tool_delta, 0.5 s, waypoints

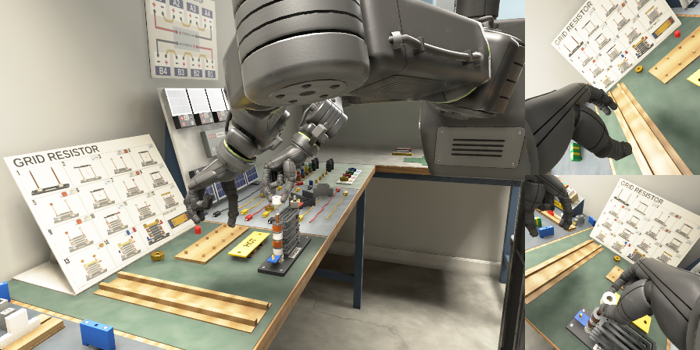R 26 221 772, -8 94 -33, -97 0 23, 7, tips 13 26 104, 13 53 105, 6 38 53, -9 35 47, -18 35 43. L -89 215 626, 0 100 0, 92 1 -39, 52, tips 12 -7 104, 20 -71 105, 6 -72 105, -8 -34 56, -18 -33 50. Base. Camera 378, 0 22 98, 100 2 0

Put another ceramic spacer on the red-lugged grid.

R495500521500500500493t501513496i501488496m500500501r500500500l500500500 L500500500500500500501t500500500i500500500m500500500r500500500l500500500 B500500500
